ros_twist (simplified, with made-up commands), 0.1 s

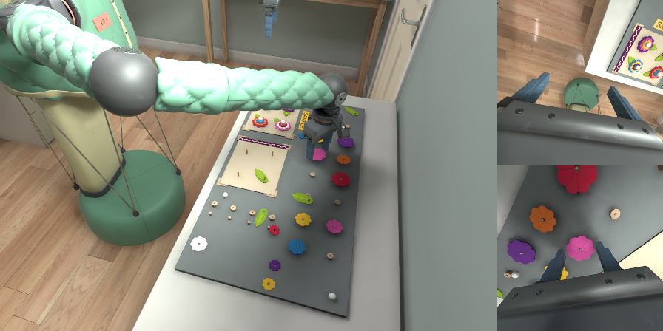R 888 -244 37, 0 0 -100, -63 -78 0, 58. L 668 178 208, 0 0 -100, 0 -100 0, 110. Camera 839 -1006 739, -14 68 -72, 98 21 0

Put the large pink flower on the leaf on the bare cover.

right_twist: {linear: {x: 0.002, y: 0.002, z: -0.012}, angular: {x: 0.00, y: 0.00, z: 0.00}}
right_gripper: {position: 0.058}
left_twist: {linear: {x: 0.000, y: 0.000, z: 0.000}, angular: {x: 0.00, y: 0.00, z: 0.00}}
left_gripper: {position: 0.110}
